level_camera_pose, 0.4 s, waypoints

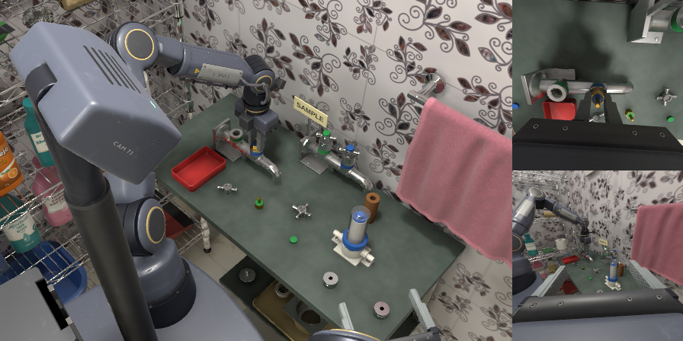R 200 829 438, -18 7 98, 98 -5 18, 110. L -3 1020 1002, 0 100 0, 69 0 -72, 21. Base. Camera 1123, 0 75 66, 100 0 0
R550707359482507598598495518110 L499755500500600500569500428021 B500500500

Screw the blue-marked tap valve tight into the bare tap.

R550707359482507598598494518110 L499755501501600500491500400018
